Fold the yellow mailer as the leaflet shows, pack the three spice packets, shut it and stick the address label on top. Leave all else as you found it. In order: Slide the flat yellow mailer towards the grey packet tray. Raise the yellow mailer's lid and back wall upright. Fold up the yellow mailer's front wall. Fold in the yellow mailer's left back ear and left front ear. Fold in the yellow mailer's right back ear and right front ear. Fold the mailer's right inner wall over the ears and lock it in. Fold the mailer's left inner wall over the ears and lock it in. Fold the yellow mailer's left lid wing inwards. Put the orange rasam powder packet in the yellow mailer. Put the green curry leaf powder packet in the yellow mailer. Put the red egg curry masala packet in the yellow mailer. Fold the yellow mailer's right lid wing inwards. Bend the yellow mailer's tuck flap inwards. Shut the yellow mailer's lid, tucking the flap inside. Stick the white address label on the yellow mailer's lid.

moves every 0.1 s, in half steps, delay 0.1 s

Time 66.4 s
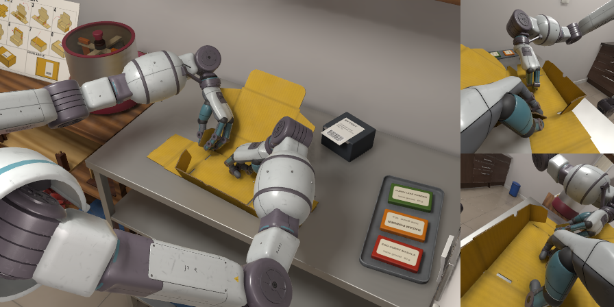C542 R509773523499600502418498558034t525519632i524593635m509554593e510731403 L478761554464586464422493562005t521457653i530433655m506430655e380715544

L502512489515500488500t503477492i500512494m501510496
L501512488519500486500t504471488i499516492m501511495
L502516487520500484500m501511495
Ri499508503 L500516486520500484500t503475490
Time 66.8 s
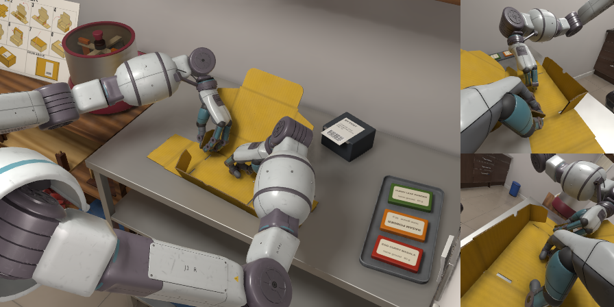C542 R509773523499600502418498558034t525519632i524593635m509554593e510731403 L478763551472593475421493561000t522453652i529436653m506433654e370719545

L502520487520500484500i501515493
L503522488522500486500
L503522488522500486500m501508496
L503522488519500486500
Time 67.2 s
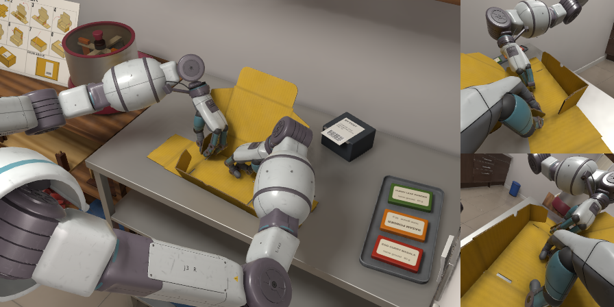C542 R509773523499600502418498558034t525519632i524593635m509554593e510731403 L478765549485598491420493559000t522453652i531436653m506435653e360724545

L504524491517500489500
L506526494
L506532499502502501500t501475490m500505498
L506536502
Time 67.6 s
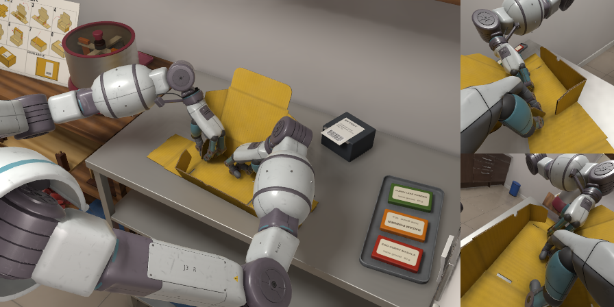C542 R509773523499600502418498558034t525519632i524593635m509554593e510731403 L478767547493600501419494558000t523453652i531435653m507436652e355727545

L505538503
L505538503t502474489i498514493m500506497
Ri499507504
L505538503
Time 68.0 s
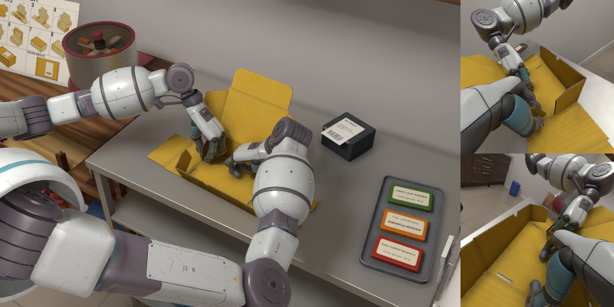C542 R509773522499600502418498558034t525519632i524593635m509554593e510731403 L478768547494600501419494558000t523453652i530436652m506437652e355727544

hold
L505536503t501480493i499511496m500504498
L502526504501500503500t500493498i500504499m500501500
L499514504499500502500t500501500i500499500m500499500
L505502511488502511500
L511494517475504524500i500499500m500499500
